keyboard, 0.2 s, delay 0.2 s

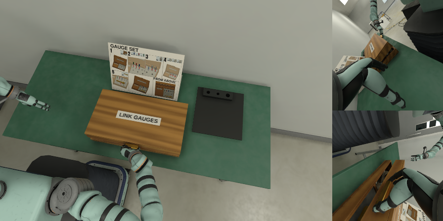R -182 995 182, 10 84 54, -98 -1 20, 45, tips 12 -1 105, 12 75 106, 5 38 52. L -658 924 378, 0 100 0, -98 0 20, 81, tips 13 11 103, 18 -88 105, 3 -90 105. Base. Camera 1107, 0 93 36, 100 0 0

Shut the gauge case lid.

R> f7 s1 x16
